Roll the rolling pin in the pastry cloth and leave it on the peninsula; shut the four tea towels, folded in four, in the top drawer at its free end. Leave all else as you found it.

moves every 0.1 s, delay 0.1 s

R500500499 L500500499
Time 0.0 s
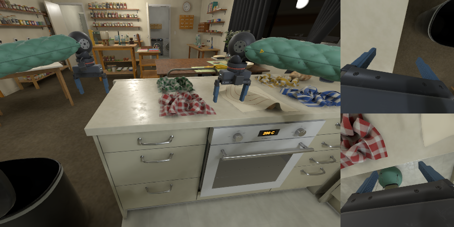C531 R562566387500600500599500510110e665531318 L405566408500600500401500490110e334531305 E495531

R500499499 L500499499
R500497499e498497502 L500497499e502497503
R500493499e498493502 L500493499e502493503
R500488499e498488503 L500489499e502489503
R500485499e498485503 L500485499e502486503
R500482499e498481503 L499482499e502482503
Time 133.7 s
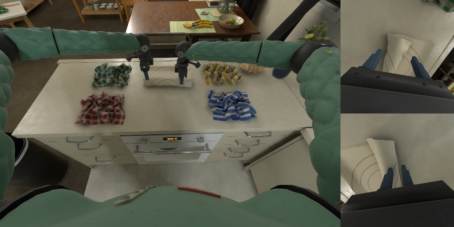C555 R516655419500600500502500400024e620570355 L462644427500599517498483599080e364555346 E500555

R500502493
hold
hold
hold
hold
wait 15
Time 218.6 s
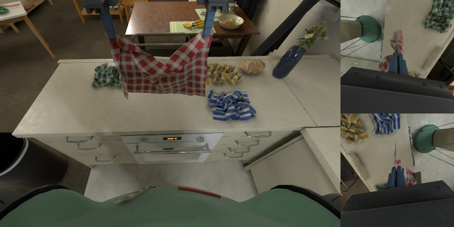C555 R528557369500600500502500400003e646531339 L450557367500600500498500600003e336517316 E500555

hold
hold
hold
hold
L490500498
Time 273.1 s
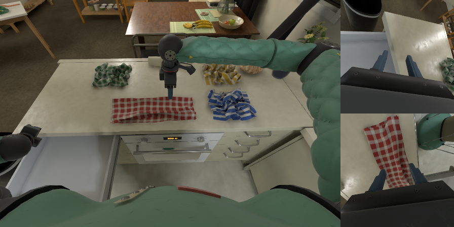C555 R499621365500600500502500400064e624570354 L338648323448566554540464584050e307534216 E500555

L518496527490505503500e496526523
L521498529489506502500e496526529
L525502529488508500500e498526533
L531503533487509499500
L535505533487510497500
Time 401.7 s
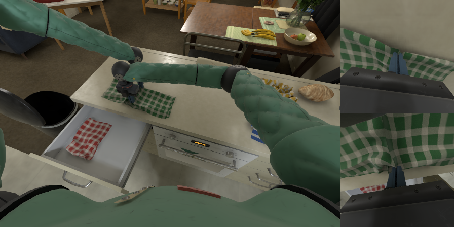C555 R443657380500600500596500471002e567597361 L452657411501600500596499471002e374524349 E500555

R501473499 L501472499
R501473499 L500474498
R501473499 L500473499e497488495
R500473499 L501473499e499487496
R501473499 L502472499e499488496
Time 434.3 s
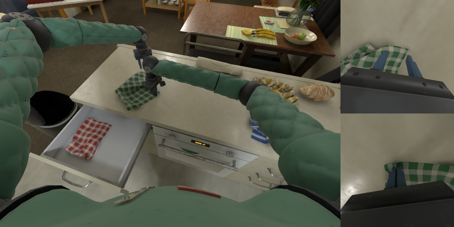C555 R473665402500600500447500415003e589611352 L452654455500600500591500541050e386553358 E500555

L498510493
L500510497500500500500
L501510499
L501511499e510509504
L501511499e509509503
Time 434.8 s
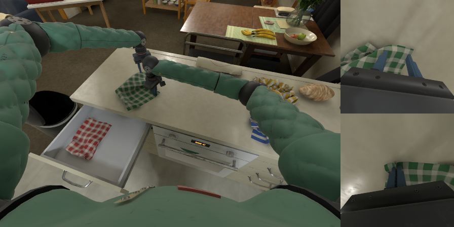C555 R473665402500600500447500415003e589611352 L452659453500600500591500542050e384556357 E500555

L501510499e509509503
hold
hold
L501500499
hold
hold
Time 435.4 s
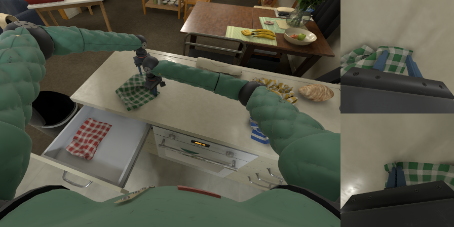C555 R473666402500600500447500415003e589611352 L452664453500600500591500542050e385558357 E500555

L501501499
L501502499
L500503499
L500503499
L501504498
L501504498
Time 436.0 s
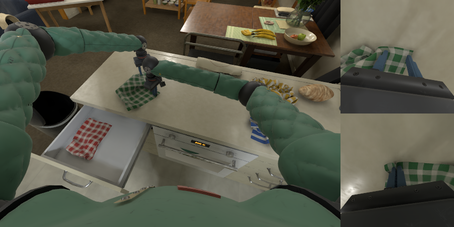C555 R473666402500600500447500415003e589611352 L451665453500600500591500542050e386559357 E500555

hold
L501504499500500500492
hold
hold
L501503498
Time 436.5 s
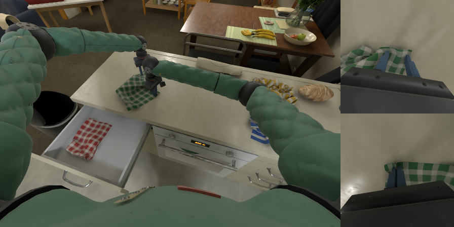C555 R473666402500600500447500415003e589611352 L452665453500600500591500542042e386559357 E500555

L501503498500500500493
hold
L501503498500500500493
hold
L501503498500500500492
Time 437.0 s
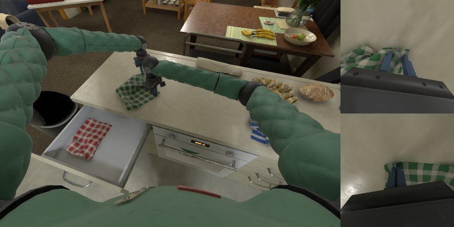C555 R473666402500600500447500415003e589611352 L452665453500600500590500543029e386559357 E500555

hold
L500503499500500500493
hold
L501503498500500500494
hold
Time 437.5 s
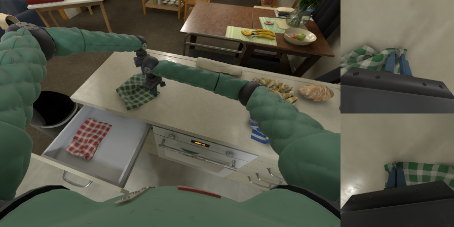C555 R473666402500600500447500415003e589611352 L452665453500600500590500543008e386559357 E500555

L500503498500500500495
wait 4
L500504498
hold
hold
R501497499 L500498498
R501491499 L500492498
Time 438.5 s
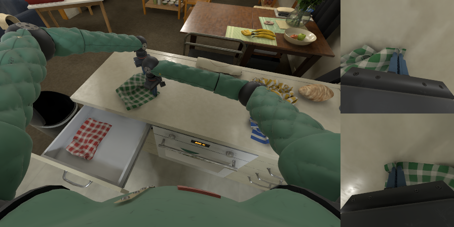C555 R473666402500600500447500415003e589611352 L452665453500600501590499543003e386559357 E500555

R500486499500500501500 L500487498499500500500
R501483498500501501500 L500483497
R508474496500505500500 L499474494500497501500e498487500
R514465494500509500500 L497464492500494501500e494479498
R517460493500511500500 L496459491500492500500e491478497
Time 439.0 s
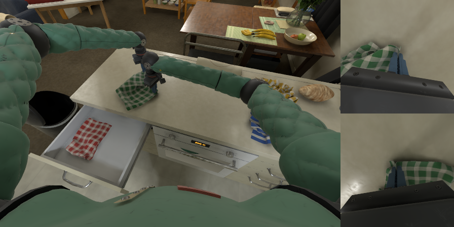C555 R474657401500600500445500417003e591608353 L451658451500600500590500544003e383555356 E500555

R517460492500511500500 L496459490500491500500e490480495
R517462492499511500500 L496462490499491500500e491484495
R517460493499512500500e515478505 L496460491499492500500e492481495
R517461493499512500500e517469508 L496461491500492500500e492481495
R518459493500510500500e519459509 L497459490500491500500e493480494
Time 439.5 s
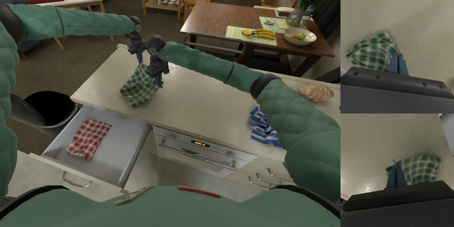C555 R483637398499600500429499429003e599601354 L448637447500600499582500557003e375542352 E500555

R520460493500502500500e521457507 L500459484499490500500e492482493
R523461493500494500500e521464503 L504459480499490500500e493480493
R524460494499490500500e521470500 L506460478500490501500e494479493
R524462494499489500500e521462500 L506462478500490500500e495479493
R525460495500489500500e522460499 L506461477500489500500e494480493
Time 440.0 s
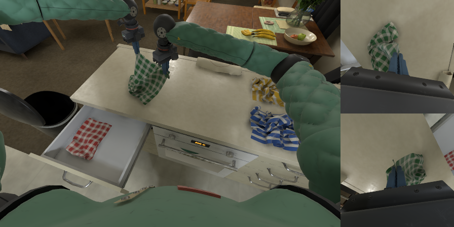C555 R493616395499600500429499429003e611581356 L449615439500600500571500570003e368529347 E500555

R524460493500489500500e520469497 L506460477500489500500e493482492
R523462493500490500500e519468496 L506461478499489500500e496482493
R524461494500489500500e521460495 L506460478499489500500e497481493
R524462494499489500500e518466494 L506461478499490500500e498480493
R524461494499489500500e518474492 L506461477500489500500
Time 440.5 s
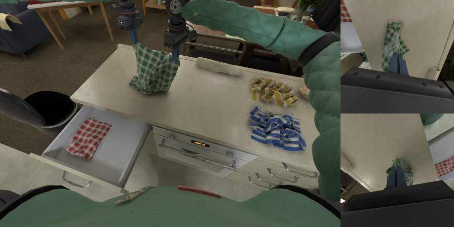C555 R505595393499600500444500417003e624561354 L452594428500600499556500583003e363517341 E500555

R524460494500489500500e518464491 L506460477500489500500
R524461494500489500500e518463490 L506461477500489501500e501489497
R525464497500490500500 L511464477499489500500e502484495
R526468499500489500500e516475488 L515468477499489500500e506480496
R527470501500489499500e516469487 L518468477500490500500e508479497
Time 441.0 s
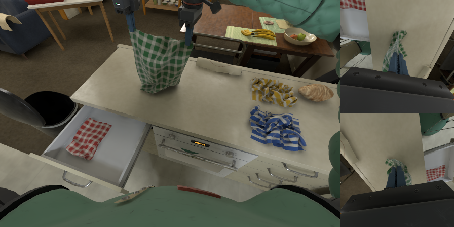C555 R518574391499600500462500408003e634545349 L455574417500600499538501592003e360507335 E500555

R527469502500489500500e515474487 L519469476500489500500e508482498
R526470501500489500500 L518470476500489500500e508483498
R526470501500489500500e513481487 L517470476500489500500e509483498
R526469501500489500500e513473485 L518469476500489500500e510482497
R526469501500489500500e512478486 L518469476500489500500e510481497
